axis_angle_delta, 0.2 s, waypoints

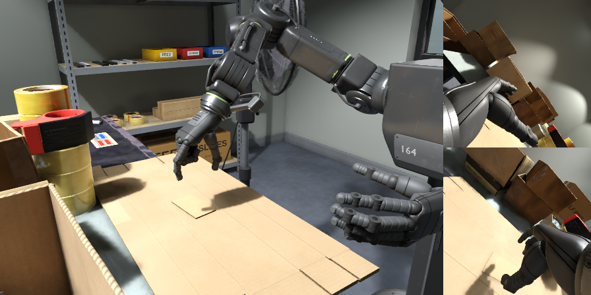R 554 -226 856, 0 0 -100, 100 3 0, 45, tips 11 0 102, 13 79 102, 5 36 62, -8 34 56, -18 32 50. L 504 84 936, 47 -86 17, -88 -47 4, 81, tips 13 10 103, 18 -89 104, 3 -90 105, -11 -90 102, -24 -88 86. Camera 828 318 1114, -49 -81 -33, -85 52 -2

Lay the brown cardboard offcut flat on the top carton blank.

right position: 0.0 0.0 1.6; rotation: -0.11 0.77 0.63 0.1; gripper: 4.5; thumb: 0.1 -0.1 0.0; index: 0.0 0.1 0.0; middle: 0.0 0.0 0.0; ring: 0.0 0.0 0.0; little: 0.0 0.0 -0.1
left position: 0.0 0.0 0.0
